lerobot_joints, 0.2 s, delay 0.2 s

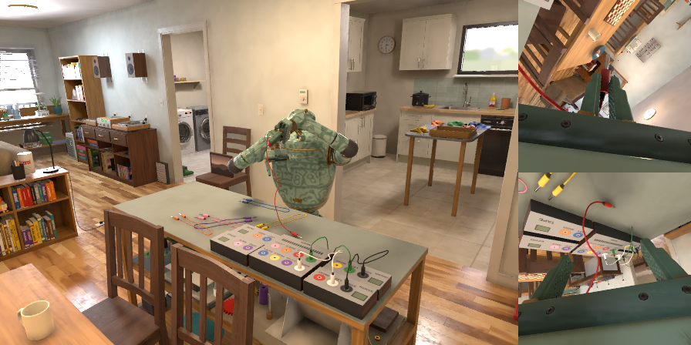R joints 98 10 -52 110 103 -126 92, 533 42 259, 53 41 -74, -59 81 3, 93. L joints 125 25 -68 87 85 -87 9, 677 64 443, 87 -30 -40, 48 33 81, 12. Torso joints 187. Base. Camera 2091 708 758, -86 -43 -28, -44 90 -3
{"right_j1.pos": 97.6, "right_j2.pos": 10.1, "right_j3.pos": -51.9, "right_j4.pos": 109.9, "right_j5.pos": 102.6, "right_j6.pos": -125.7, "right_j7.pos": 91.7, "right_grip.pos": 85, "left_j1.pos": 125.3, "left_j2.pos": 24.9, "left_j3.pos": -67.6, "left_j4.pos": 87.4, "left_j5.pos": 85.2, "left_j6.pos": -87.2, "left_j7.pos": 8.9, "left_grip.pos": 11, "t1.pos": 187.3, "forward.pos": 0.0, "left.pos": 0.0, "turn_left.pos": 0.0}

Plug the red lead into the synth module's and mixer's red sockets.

{"right_j1.pos": 98.7, "right_j2.pos": 7.1, "right_j3.pos": -66.6, "right_j4.pos": 113.4, "right_j5.pos": 102.1, "right_j6.pos": -129.8, "right_j7.pos": 117.8, "right_grip.pos": 85, "left_j1.pos": 126.4, "left_j2.pos": 24.2, "left_j3.pos": -61.8, "left_j4.pos": 82.9, "left_j5.pos": 80.6, "left_j6.pos": -78.1, "left_j7.pos": 3.9, "left_grip.pos": 0, "t1.pos": 187.8, "forward.pos": 0.0, "left.pos": -0.2, "turn_left.pos": 0.0}
